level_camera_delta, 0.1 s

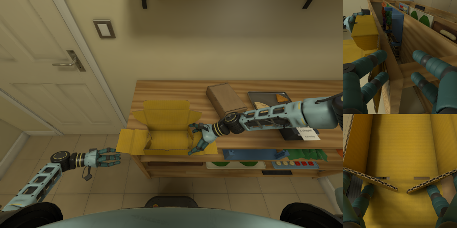R 97 611 280, -70 71 -1, -1 0 100, 112, tips 18 -70 128, 19 76 126, -19 50 134, -19 -49 135. L -261 653 211, 93 32 19, -31 95 -6, 34, tips 19 25 132, 19 -25 131, -19 -25 131, -19 25 131. Base. Head 0 54. Camera 1502, 0 81 58, 100 0 0

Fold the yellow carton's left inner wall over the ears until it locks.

R499509498500500500500t500522506i500460510m500481501r500518501 L505460503499520509499t500500500i500500500m500501499r500500500 B500500500
